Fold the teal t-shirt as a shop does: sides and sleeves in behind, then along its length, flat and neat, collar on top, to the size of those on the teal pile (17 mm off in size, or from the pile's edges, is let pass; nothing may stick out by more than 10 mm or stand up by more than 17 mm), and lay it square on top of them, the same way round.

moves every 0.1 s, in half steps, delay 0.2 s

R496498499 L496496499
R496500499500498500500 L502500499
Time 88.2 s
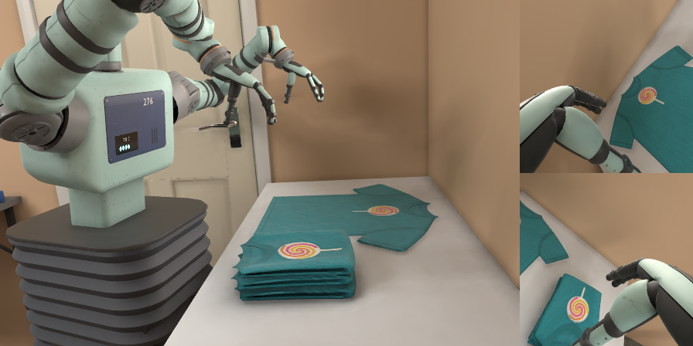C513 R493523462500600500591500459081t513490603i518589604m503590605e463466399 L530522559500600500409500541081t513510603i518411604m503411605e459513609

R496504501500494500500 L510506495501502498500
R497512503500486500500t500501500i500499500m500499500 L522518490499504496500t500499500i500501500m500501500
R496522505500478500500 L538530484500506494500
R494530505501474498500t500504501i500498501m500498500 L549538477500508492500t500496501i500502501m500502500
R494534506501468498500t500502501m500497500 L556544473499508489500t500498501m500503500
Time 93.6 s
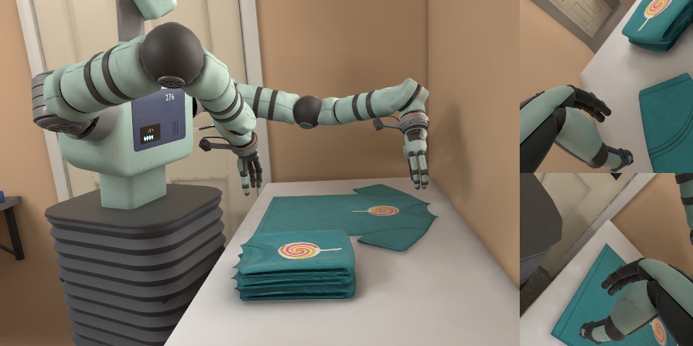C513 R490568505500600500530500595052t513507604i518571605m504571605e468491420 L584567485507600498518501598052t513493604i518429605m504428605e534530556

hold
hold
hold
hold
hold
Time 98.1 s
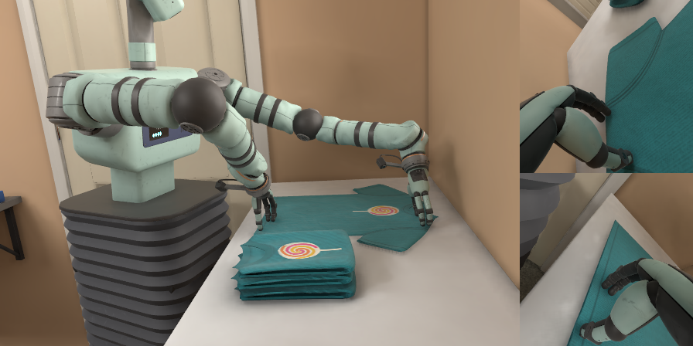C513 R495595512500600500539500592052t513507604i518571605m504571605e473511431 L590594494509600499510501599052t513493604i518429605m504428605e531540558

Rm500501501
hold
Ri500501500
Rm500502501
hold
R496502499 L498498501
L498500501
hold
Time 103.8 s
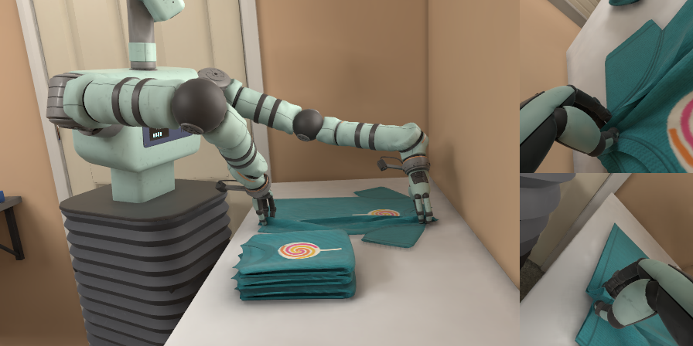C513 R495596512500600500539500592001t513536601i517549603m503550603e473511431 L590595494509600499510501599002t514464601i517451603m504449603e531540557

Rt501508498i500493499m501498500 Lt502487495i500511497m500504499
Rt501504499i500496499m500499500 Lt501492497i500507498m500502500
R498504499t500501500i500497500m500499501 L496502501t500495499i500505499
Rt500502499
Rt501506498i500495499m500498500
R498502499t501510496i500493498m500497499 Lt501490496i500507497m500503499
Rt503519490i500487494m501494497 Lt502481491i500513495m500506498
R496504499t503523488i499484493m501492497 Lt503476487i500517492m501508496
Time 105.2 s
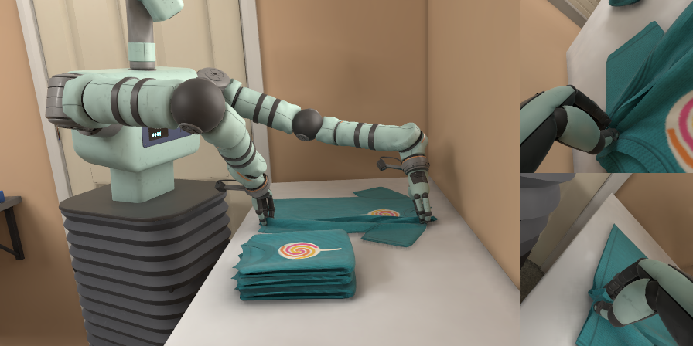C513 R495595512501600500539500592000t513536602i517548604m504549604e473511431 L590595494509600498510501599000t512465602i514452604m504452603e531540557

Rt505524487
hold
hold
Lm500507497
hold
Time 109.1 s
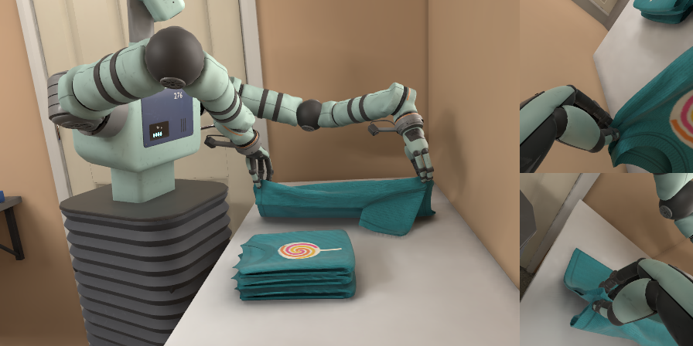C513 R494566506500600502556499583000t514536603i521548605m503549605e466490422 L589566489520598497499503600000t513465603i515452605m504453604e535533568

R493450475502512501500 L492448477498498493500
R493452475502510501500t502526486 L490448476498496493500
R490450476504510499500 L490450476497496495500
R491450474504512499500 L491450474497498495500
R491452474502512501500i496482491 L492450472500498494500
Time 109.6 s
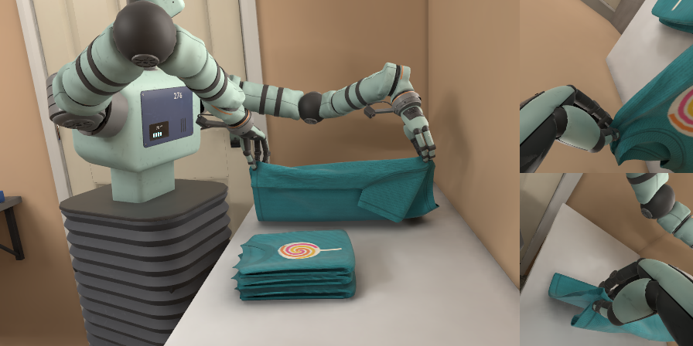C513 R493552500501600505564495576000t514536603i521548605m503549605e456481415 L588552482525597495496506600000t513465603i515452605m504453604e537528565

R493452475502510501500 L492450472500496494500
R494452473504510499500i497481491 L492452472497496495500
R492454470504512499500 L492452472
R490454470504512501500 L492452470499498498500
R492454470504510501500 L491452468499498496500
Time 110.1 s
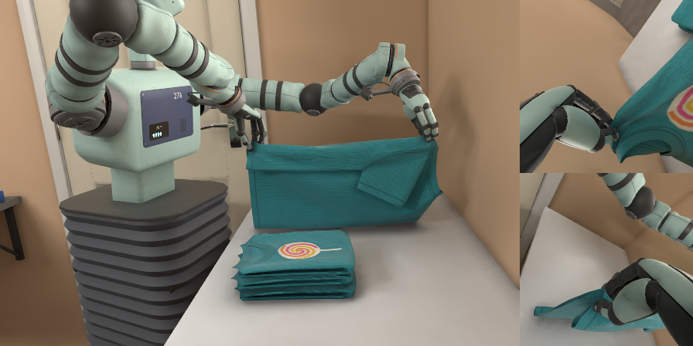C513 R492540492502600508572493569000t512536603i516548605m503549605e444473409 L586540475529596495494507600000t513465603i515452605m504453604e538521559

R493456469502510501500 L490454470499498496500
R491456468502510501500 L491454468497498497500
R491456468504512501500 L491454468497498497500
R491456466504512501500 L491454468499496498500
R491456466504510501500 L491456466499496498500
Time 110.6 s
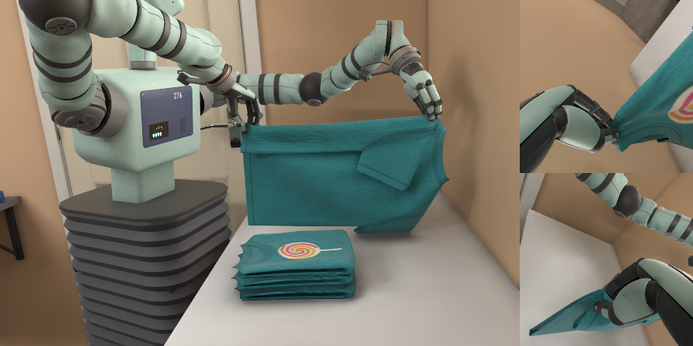C513 R490528483502599512579491560000t512536603i515548605m503549605e430469404 L584528465532595494492509599000t513465603i515452605m504453604e537513550

R492458464504510501500 L491458466499498496500
R490460464502512501500 L491458466499498496500
R490460464502512501500 L490458464
R492460464504512501500 L490460464497498497500
R492460464503512503500 L490460464497498495500
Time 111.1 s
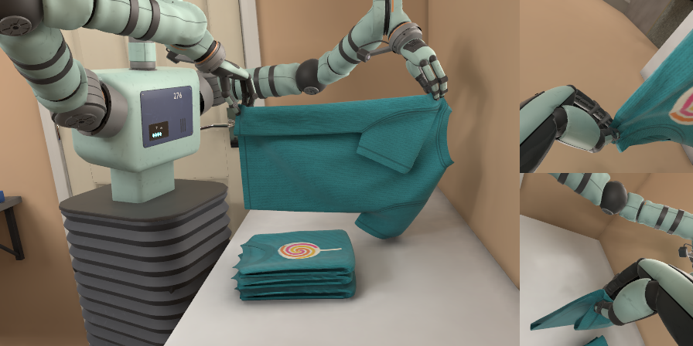C513 R488517473503599515585490551000t512536603i515548605m503549605e416469401 L582516455534594494490509599000t513465603i515452605m504453604e534504539

R490462464501512502500 L492462464499498496500
R491468466502510501500 L491466468499498496500
R494472471502508501500e480520490 L490470472
R496478480502506501500e496534484 L493478481
R497486489500504500500e507534485 L497488491
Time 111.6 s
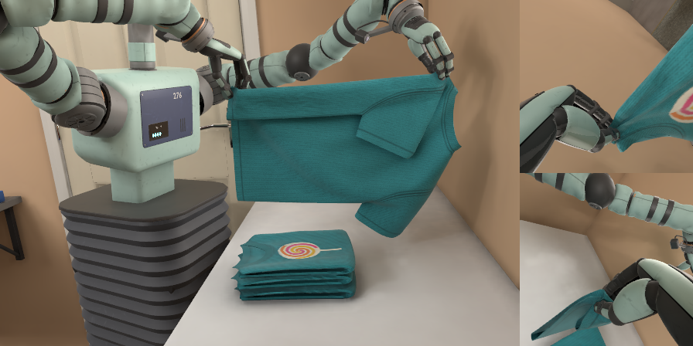C513 R486508463503598517590490542000t512536603i515548605m503549606e406471399 L580507445537593494489511599000t513465603i515452605m504453604e527494528

R499492496e507518492 L499492498
R499496502e505506497
Re502502499
hold
hold
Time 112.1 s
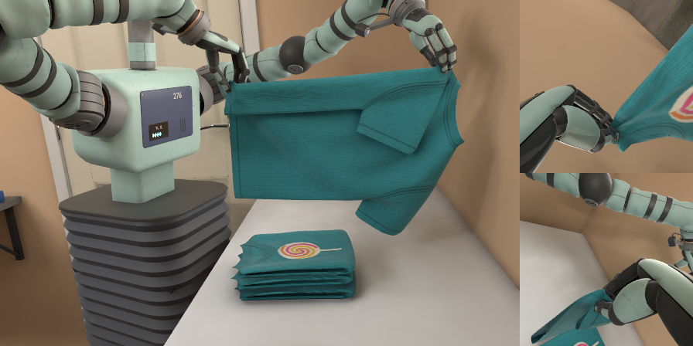C513 R486506461504598517591489541000t512536603i515548605m503549606e407476397 L580506443537593494489511599000t513465603i515452605m504453604e524492525

L496498505498500499500
R501498504
hold
R500496506
hold
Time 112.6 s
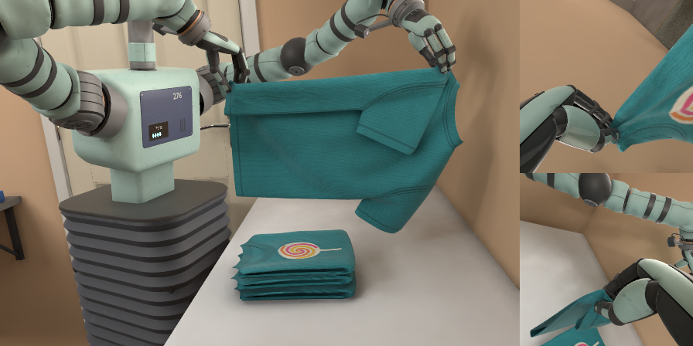C513 R486506461504598517591490541000t512536603i515548605m503549606e407476397 L580506443537593493489511599000t513465603i515452605m504453604e525493526

hold
hold
hold
hold
hold
hold
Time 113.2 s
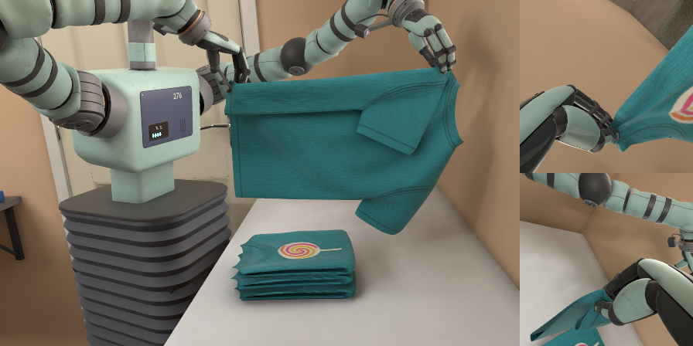C513 R486506461504598517591489541000t512536603i515548605m503549606e407476397 L580506443537593493489511599000t513465603i515452605m504453604e525493526

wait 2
R498500506 L500500508
R498504512 L500504515
R502512521 L501512523502500501500
R504518528 L505518533501502502500
R506522535500498500500 L505522539
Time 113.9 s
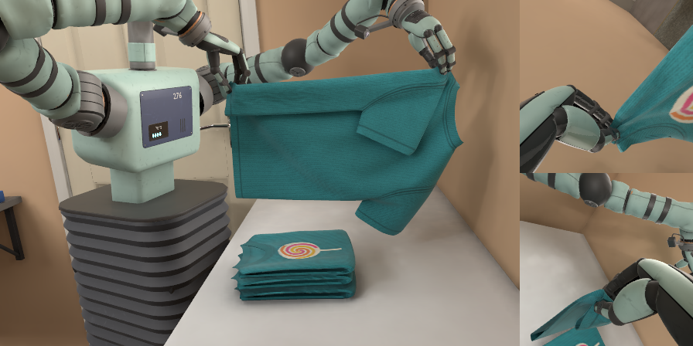C513 R486507462504598517591489541000t512536603i515548605m503549606e409476397 L580507444537593494489511599000t513465603i515452605m504453604e527495528

R505524539 L504524541499502502500
R506524542498496499500 L506524544501502502500
R504524543498494499500 L506524544501502502500
R504524543498496499500 L506524544501500504500
R506524544498496499500 L506524544e515520540
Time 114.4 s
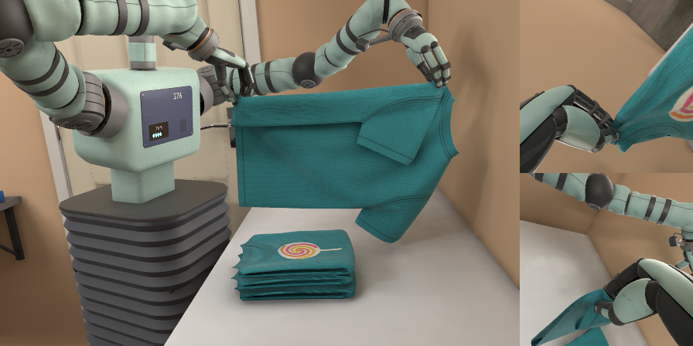C513 R488514472503599517590490543000t512536603i515548605m503549606e419476398 L582514454535593494491510599000t513465603i515452605m504453604e534504540

R506522544496494499500 L506524544501502502500
R506524544496494501500 L506524544501502502500
R506524542498494499500 L504524543499502504500
R504524541498494499500 L506524542
R504526541498494499500 L504524541499502502500
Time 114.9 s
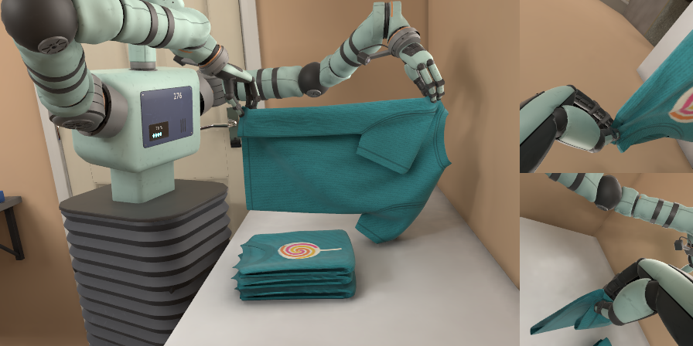C513 R490522483502599514587491548000t512536603i515548605m503549606e433476402 L584522466533594494492509599000t513465603i515452605m504453604e537510552

R504526541498494499500 L504524541499502502500
R504526541498494499500 L504524541
R504526541498492499500 L504526541499500504500
R502526540498492499500 L505526539499502504500
R503526539498494499500 L505526539498502501500
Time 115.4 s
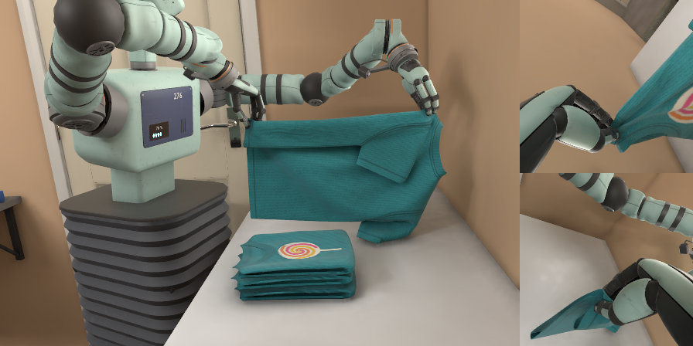C513 R492530494501599512584492553000t512536603i515548605m503549605e447478409 L586530477531595493493510599000t513465603i515452605m504453604e539517562

R505526537498494499500 L505526539498502501500
R505526539497492497500 L505526539
R503528539497492497500 L505526539499502502500
R503528539498494499500 L503526539499502504500
R504526537498494499500 L504526537
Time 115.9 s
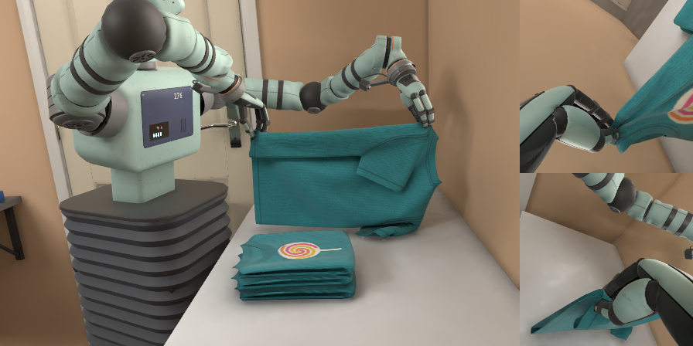C513 R494538505502600509580493559000t512536603i515548605m503549605e459482417 L589538488529595491494512599000t513465603i515452605m504453604e538523572

R504528537498492499500 L504528537498500501500
R504528537498492499500 L504528537498502501500
R504528537498494499500 L505528537499502502500
R504528537498492499500 L504528537499502504500
R504528537498492499500 L504528537499502504500
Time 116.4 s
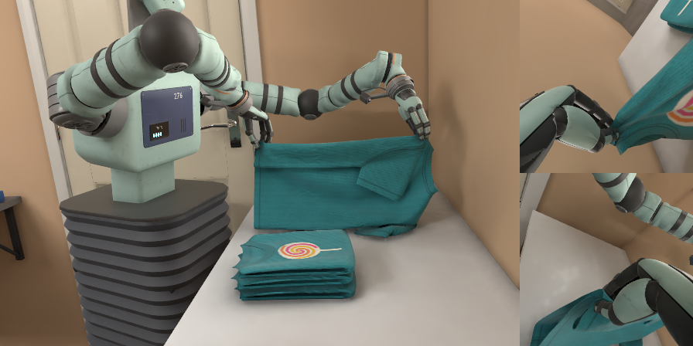C513 R496547516501600507576495565000t512536603i515548605m503549605e468486427 L591546498527596488496513599000t513465603i515452605m504453604e536529581

R504528535498492499500 L504528537499502504500
R502530534498492499500 L504528535499502504500
R502530536498492499500 L504528535499502504500
R502530536498492499500 L504528535499502504500
R502530534498492499500 L504530535499502504500
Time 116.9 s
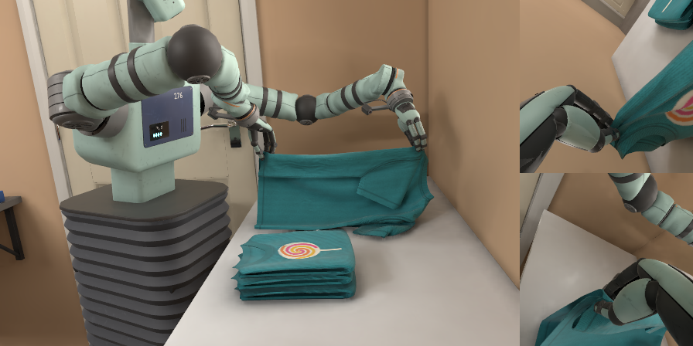C513 R498556526500600505571497571000t512536603i515548605m503549605e475492437 L593555508523596487497515599000t513465603i515452605m504453604e533533587

R504530535498492499500 L502530534499502502500
R504530535498492499500 L502530534499502502500
R503530532498492499500 L504530535499502504500
R503530532498492499500 L504530535499504504500
R503532532498492499500 L503530532
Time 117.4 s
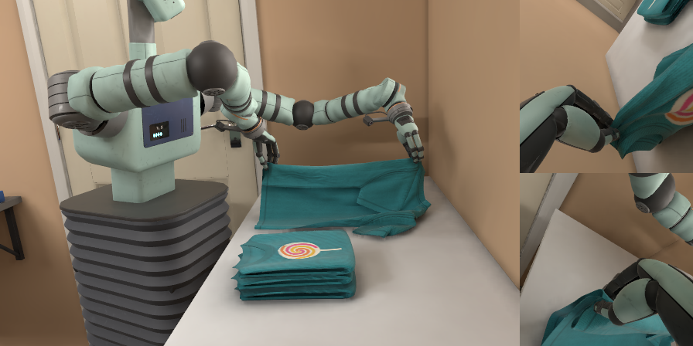C513 R500565536499600502565499576000t512536603i515548605m503549605e480498448 L594565518519597485499516599000t513465603i515452605m504453604e530537591

R503532532498492499500 L503532532497502503500
R503532532499492498500 L503534532497502503500
R501534530501492498500 L503534530497504503500
R502534528500490500500 L501532530496504505500
R502534528500490500500 L502534528496504505500
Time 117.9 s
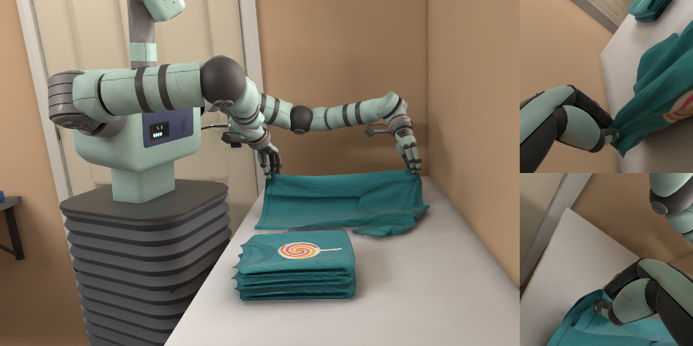C513 R502575545500600500559500581000t512536603i515548605m503549605e482505457 L596575527515597482501518598000t513464603i515452605m504453604e528541592

R502536528501492498500 L504536528496502505500
R502536528501492498500 L502536528496502505500
R503536526500490500500i501480491e497542524 L501536525495504503500
R502534521500490500500e495550517 L501532523495504503500
R499528516502490499500 L501528519
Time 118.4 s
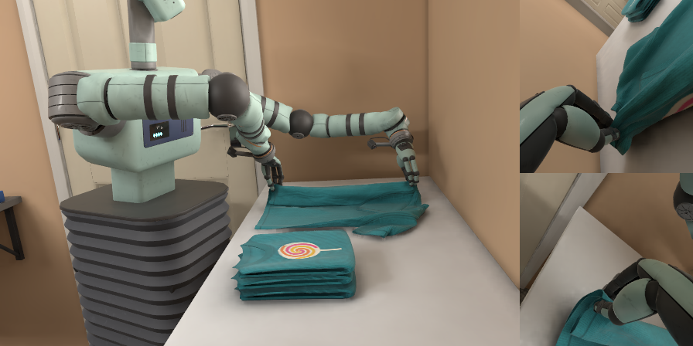C513 R503586553500600500551500586000t512536603i515548605m503549605e482514466 L597586535510597477503523597000t513464603i515452605m504453604e528544590

R499520510502492499500m501489494 L498518512499502502500
R498512506500496500500t504527485 L498508508
R497504503 L497502503500500500500
hold
hold
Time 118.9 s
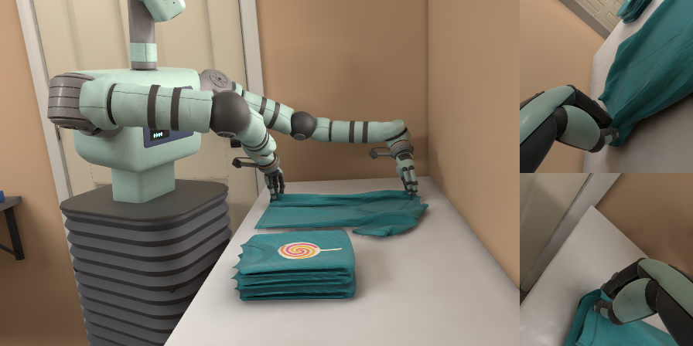C513 R504592556499600500545500589000t513536603i518548605m503549605e481519469 L598592539507596475505525597000t513464603i515452605m504453604e529544586

hold
hold
hold
R495496496
hold
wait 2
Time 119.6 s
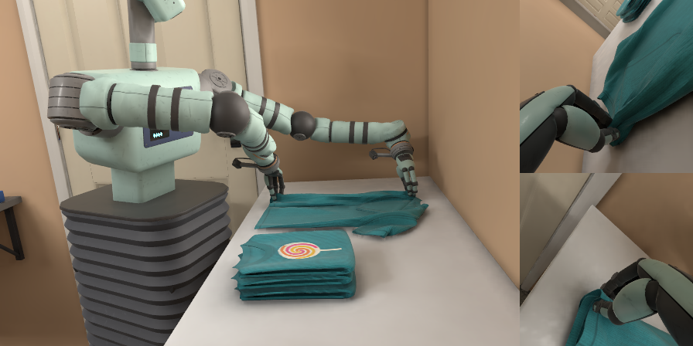C513 R504592556499600500545500589000t513536603i518548605m503549605e481519468 L598592539507596475505525597000t513464603i515452605m504453604e529544586

hold
R498498501t503523488i499483492m500490496 L496496501t503477488i501519492m500507497
Rt501511495i499491496m500495497 L497496503t501489495i502511496m500502499
R497496503t500495501i501502500m500502500 L497494503t499505501i502499500m500496501
R497496503t501493501m501502500 L497494503t498506501i500498500m500497501
R499498504t500486501i502508500m501508500 L497496503t498513501i499491500m500491501
R499498504t500490501i501504500m500503500 L497496503t499508500i499495500m500497500
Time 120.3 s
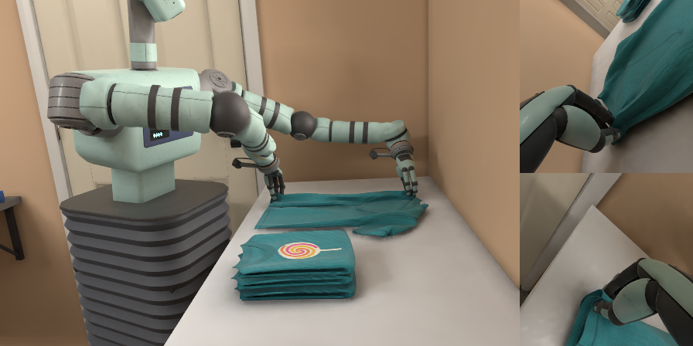C513 R504592557499600500545500589003t513534603i517549605m503549605e481519469 L598592540507596475505525597004t514467604i518452605m504451605e529544586

R499496504t500491500i500507500m500506500 L497496503t500508500i500493500m500494500
R497496503t500497500i500502500m500502500 L496494505t500502500i500498500m500499500
R497496503t500494500i500507500m500507500 Lt500506500i500494500m500493500
R499498504t500498500i500503500m500503500 L497496503t500502500i500497500m500497500
R499498504t500493500i500507500m500507500 L497496503t500507500i500493500m500492500
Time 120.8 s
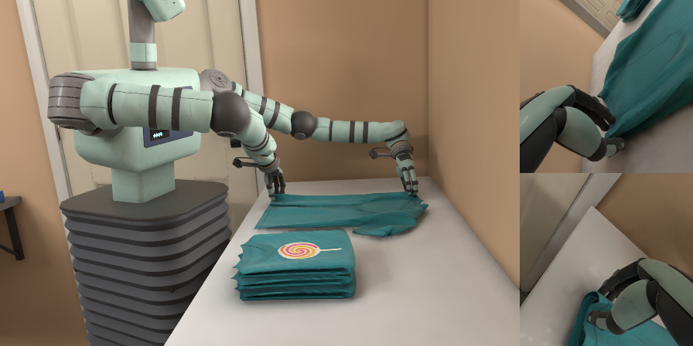C513 R504592558499600500545500589022t513522604i518556605m503556605e481519470 L599592541507596475505525597021t513478604i518444605m504444605e529543587

R497496503t500498500i500502500m500502500 L497494503t500502500i500498500m500498500
R497492503t500493500i500506500m500507500 L497492503t500507500i500493500m500494500
R498488501 L495488503m500495500
R496482499i500504500 L496480501
R496476499 L496474501
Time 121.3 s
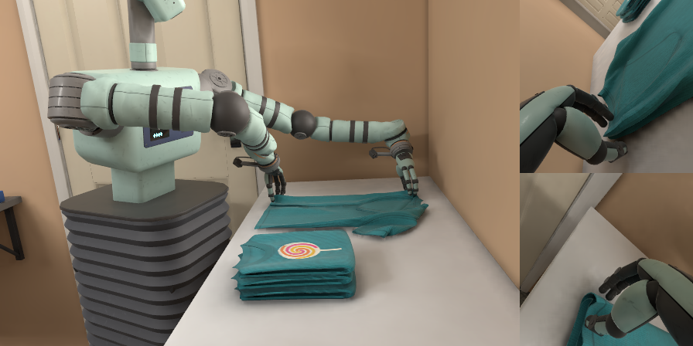C513 R504592559499600500545500589036t512515604i518564605m503564605e481519471 L599592542507596475505525597035t512484604i518436605m504437605e529543587

R496468499 L496468501
R496464499 L494462498
R498458499 L494456498
R498454499 L496452501
R496458499 L496456499
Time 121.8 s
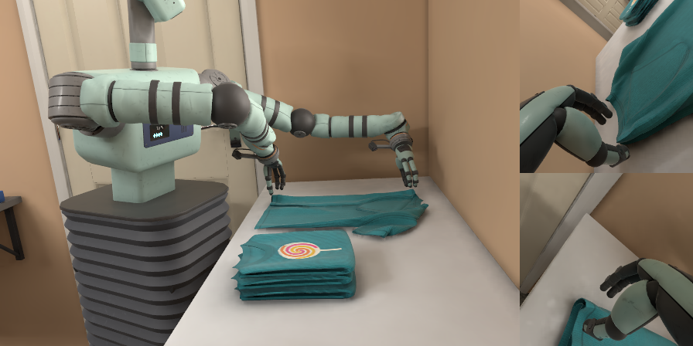C513 R504584559499600500545500589042t512512604i518566605m503567605e482513470 L599584542507596475505525597042t512487604i518434605m504433605e529541591

R496462499 L496462499
R496472499 L496470499
R496480499 L498478499
R498488499 L498486499
R498494499
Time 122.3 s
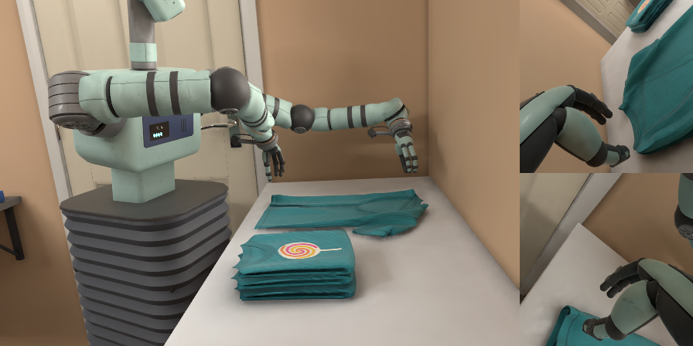C513 R504575559499600500545500589042t512512604i518566605m503567605e483507469 L599575542507596475505525597042t512487604i518434605m504433605e529538593

hold
hold
R495498494e500508494 L490494491500502500500
R494498486t500501500e500508485 L485494481502502501500
R491496474501498498500m500499500 L475492465504502499500
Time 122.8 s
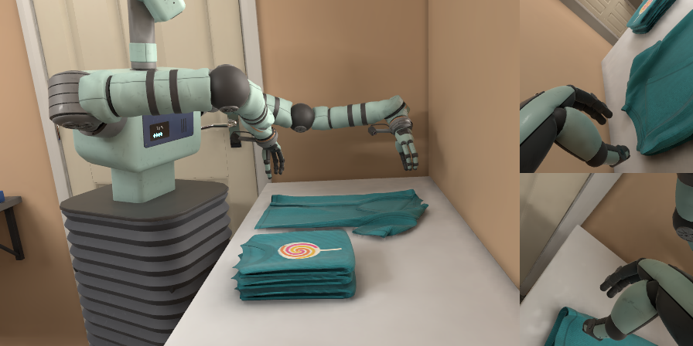C513 R504574559499600500545500589042t512512604i518566605m503567605e483507469 L598574542507596475505525597042t512487604i518434605m504433605e529538593

R490496465m500499500 L466490452506504500500
R488498457500498500500t500505500i500497500m500498500 L459490442508506500500
R486498450t500502500i500498500m500498500 L456492432508506500500i500501500m500501500
R485496447500496500500t501506500i500496500m500498500 L454494430508506500500
R485496447t500500501i500499500 L452494431510506503500e508496481
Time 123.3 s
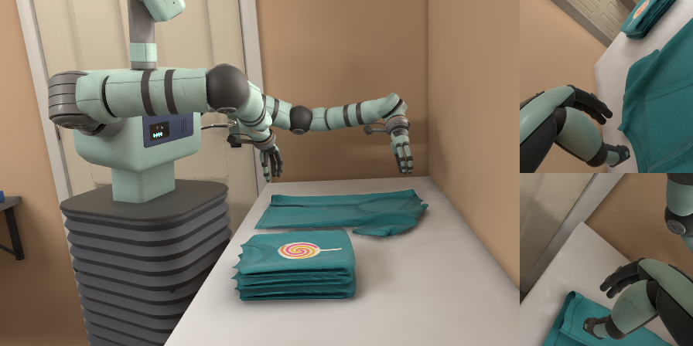C513 R502574549500600501544499590037t513515604i518565605m503565605e482506458 L590573528506598481509519598042t512487604i518434605m504433605e528540593

R487498448498498499500t500504500i500497500m500498500 L451494433510508503500
R487498448498498499500t500499500i499500500m500499500 L451494433508508500500
R487500448500496500500i499500500m500499500 L451496433508506500500
R487502448500496500500i500500501m500499500e488476463 L453498434508508502500
R485506445498496501500i501500500e488468469 L451502433508508502500
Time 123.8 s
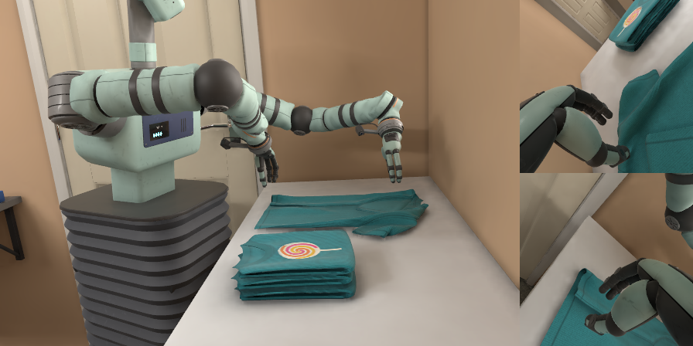C513 R499574535501600501541499591033t513517604i517562605m503563605e479504445 L577573510504599490515509598041t512488604i518434605m504434605e530540588

R485510445498494501500e486470469 L450506437506508502500
R487516446500494500500t500501500i500499500m500499500e486476469 L450512437506510502500
R487520446500496500500m500500501e486478471 L450516437508510502500
R486522450500496500500t500505500i500496500m500499500e488486478 L455516442506508502500
R488520457500496500500t500501500i500499500e489488480 L462514453504506501500
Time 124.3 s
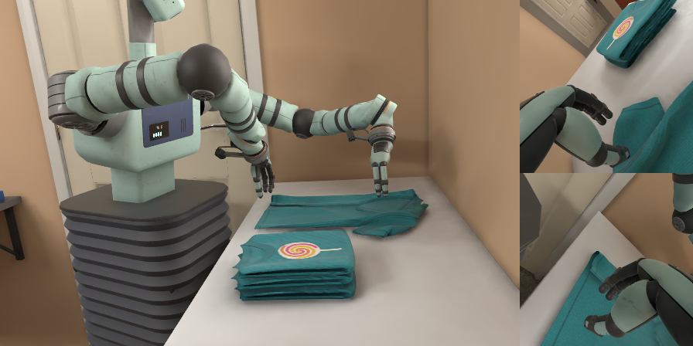C513 R496579519501600500537499593033t513517604i518562606m503562605e475497436 L564577492501600497524503597041t512488604i518434605m504434605e531542576

R490514470e493490488 L470512468504504501500
R495508482e498488499 L481506480502502501500
R496502493t500499500e499490502
R496498499e501496504
R496498499500498500500e501498504
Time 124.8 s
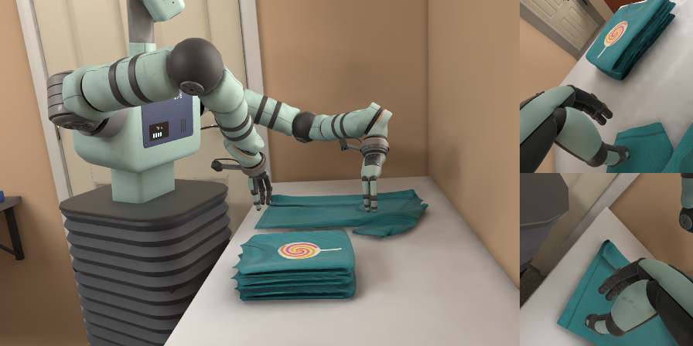C513 R494582512501600500535499593031t513518604i518561606m503561605e474495433 L557580484501600500527500596041t512488604i518434605m504434605e531543570

Re500498500
hold
L498498499500502500500
R498500501 L498500501
R498502501 L499506504500504500500
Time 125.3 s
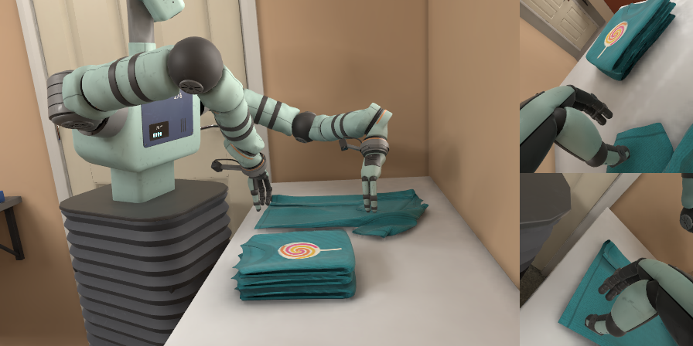C513 R494582512501600501535499594031t513518604i518561606m503561605e474495432 L557580484500600499527501596041t512488604i518434605m504434605e531543570

R496508501498500499500 L503516505502506501500
R496516501 L503526505502508501500
R496522501499498502500 L503532505500510500500
R496528501 L501536504500510500500
R498530501 L499534502
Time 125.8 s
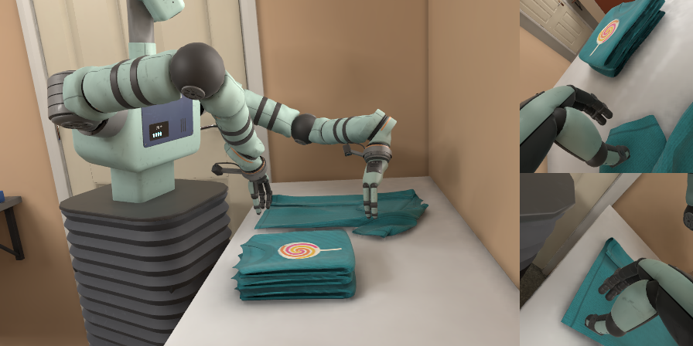C513 R494586512500600500534500594031t513518604i518561606m503561605e474498433 L559586486500600500534500594041t512488604i518434605m504434605e530545568

R496528499 L498530501
R496520499 L498520501
R498514499 L496510499
L496502499
hold
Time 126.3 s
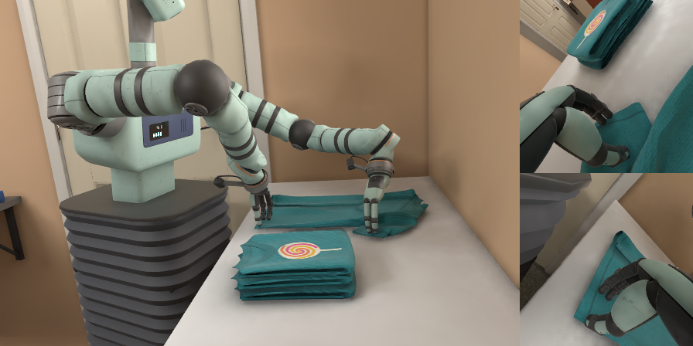C513 R494594512500600500534501594031t513518604i518561606m503561605e475505434 L559594486500600500536500593041t512488604i518434605m504434605e528548566

hold
R496498501 L498498499
R496502501 L498500499
R496504499
R498502499 L498500501
R498502499
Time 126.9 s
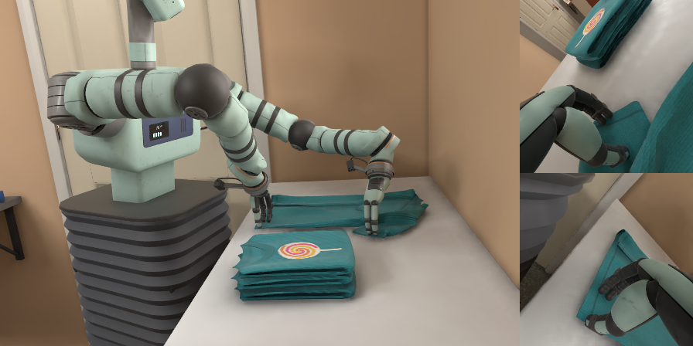C513 R494595512500600500534501594031t513518604i518561606m503561605e475506434 L559594486500600500536500593041t512488604i518434605m504434605e528548566

R498504499
Ri500501500 L496500499
hold
L498500499
hold
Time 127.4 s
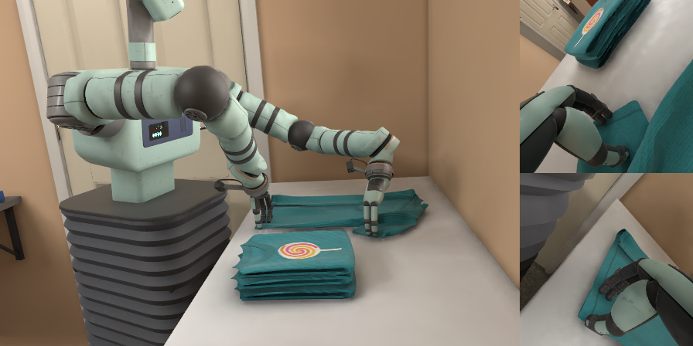C513 R494595512500600500534500594031t513518604i518560605m503561605e475506434 L559595486500600500536500593041t512488604i518434605m504435605e528549566

R496504499i500502500m500501501
L498502499t500499500
R498502499t500504499i500498500m500499500
Rt501514497i500491499m500496499 L499500502t501487498i500508499m500504499
Rt502523493i499485496m500493498 Lt502475494i500516497m500508498
R497502497t502523493i499485496m500492498 Lt503468490i500521495m500511497
